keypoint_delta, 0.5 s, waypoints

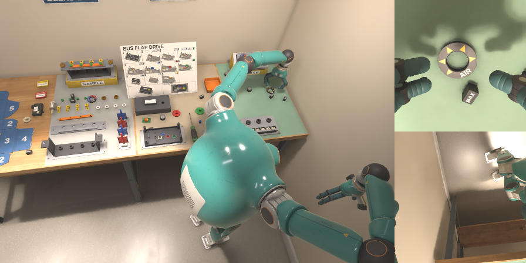R 642 972 351, 0 100 0, -100 0 -9, 126, tips 0 -75 146, 12 74 147, -12 74 147. L 574 1169 1144, 0 100 0, 89 0 -45, 57, tips 0 38 136, 12 -36 137, -12 -37 137. Base. Camera 1217, 7 83 55, 100 -8 0

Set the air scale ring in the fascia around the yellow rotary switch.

R500500500 L495546498503500498495500503t500501501i500500500m500500500 B500500500
